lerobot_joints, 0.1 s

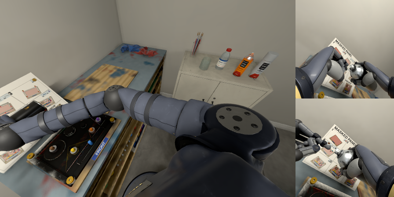R joints 75 -13 -88 67 13 -54 71, 607 272 1074, 43 22 -87, 76 44 48, 32, tips 12 23 122, 19 75 124, 4 65 124, -12 70 121, -28 102 103. L joints -8 58 -16 108 93 31 39, 553 339 1095, 75 -65 9, -62 -75 -25, 0, tips 21 -44 80, 17 -47 124, 6 -43 75, -10 -40 66, -22 -39 60. Torso joints 789. Base. Head -40 49. Camera 111 -49 1498, 50 -42 -75, -64 -77 0
{"right_j1.pos": 74.6, "right_j2.pos": -13.1, "right_j3.pos": -88.2, "right_j4.pos": 66.7, "right_j5.pos": 13.2, "right_j6.pos": -54.4, "right_j7.pos": 71.2, "right_grip.pos": 33, "right_thumb_x.pos": 11.9, "right_thumb_y.pos": 23.2, "right_thumb_z.pos": 122.1, "right_index_x.pos": 19.5, "right_index_y.pos": 75.1, "right_index_z.pos": 124.2, "right_middle_x.pos": 3.8, "right_middle_y.pos": 65.3, "right_middle_z.pos": 124.1, "right_ring_x.pos": -12.1, "right_ring_y.pos": 70.4, "right_ring_z.pos": 121.2, "right_little_x.pos": -28.0, "right_little_y.pos": 102.5, "right_little_z.pos": 103.2, "left_j1.pos": -8.2, "left_j2.pos": 57.9, "left_j3.pos": -16.2, "left_j4.pos": 108.5, "left_j5.pos": 92.7, "left_j6.pos": 30.7, "left_j7.pos": 39.4, "left_grip.pos": 0, "left_thumb_x.pos": 21.0, "left_thumb_y.pos": -44.0, "left_thumb_z.pos": 80.5, "left_index_x.pos": 17.4, "left_index_y.pos": -46.6, "left_index_z.pos": 124.1, "left_middle_x.pos": 6.1, "left_middle_y.pos": -43.5, "left_middle_z.pos": 74.5, "left_ring_x.pos": -9.9, "left_ring_y.pos": -40.2, "left_ring_z.pos": 66.0, "left_little_x.pos": -22.5, "left_little_y.pos": -39.0, "left_little_z.pos": 59.6, "t1.pos": 789.1, "forward.pos": 0.0, "left.pos": 0.0, "turn_left.pos": 0.0, "pan.pos": -40.1, "tilt.pos": 49.0}

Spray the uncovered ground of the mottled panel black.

{"right_j1.pos": 73.4, "right_j2.pos": -12.2, "right_j3.pos": -89.3, "right_j4.pos": 69.3, "right_j5.pos": 7.2, "right_j6.pos": -54.4, "right_j7.pos": 74.1, "right_grip.pos": 17, "right_thumb_x.pos": 14.4, "right_thumb_y.pos": 48.4, "right_thumb_z.pos": 116.0, "right_index_x.pos": 19.4, "right_index_y.pos": 60.0, "right_index_z.pos": 122.3, "right_middle_x.pos": 4.2, "right_middle_y.pos": 61.3, "right_middle_z.pos": 122.1, "right_ring_x.pos": -12.0, "right_ring_y.pos": 67.2, "right_ring_z.pos": 120.4, "right_little_x.pos": -27.9, "right_little_y.pos": 102.5, "right_little_z.pos": 103.1, "left_j1.pos": -9.0, "left_j2.pos": 57.7, "left_j3.pos": -15.9, "left_j4.pos": 109.6, "left_j5.pos": 93.6, "left_j6.pos": 31.1, "left_j7.pos": 38.0, "left_grip.pos": 0, "left_thumb_x.pos": 21.6, "left_thumb_y.pos": -44.1, "left_thumb_z.pos": 80.7, "left_index_x.pos": 17.1, "left_index_y.pos": -47.4, "left_index_z.pos": 124.7, "left_middle_x.pos": 6.1, "left_middle_y.pos": -43.7, "left_middle_z.pos": 74.5, "left_ring_x.pos": -9.9, "left_ring_y.pos": -40.2, "left_ring_z.pos": 65.9, "left_little_x.pos": -22.4, "left_little_y.pos": -38.7, "left_little_z.pos": 59.8, "t1.pos": 789.2, "forward.pos": 0.0, "left.pos": 0.0, "turn_left.pos": 0.0, "pan.pos": -40.2, "tilt.pos": 49.0}
